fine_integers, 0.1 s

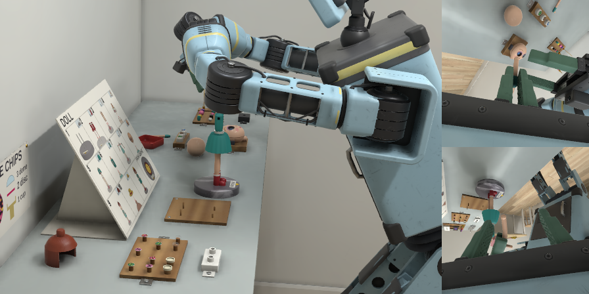R 477 -239 223, -42 55 -72, -74 -67 -8, 74. L 473 -177 242, -4 -64 -77, 40 -71 57, 9. Base. Camera 275 1758 657, 8 -95 -29, -99 -10 4
47688,-23861,22287,-24028,10200,9132,7379,47307,-17676,24197,24108,4854,-2326,880,0,0,0

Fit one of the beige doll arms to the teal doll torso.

46212,-23739,22285,-26108,8372,7405,8019,46869,-14712,27675,24412,6798,-2189,14,-7,-4,0
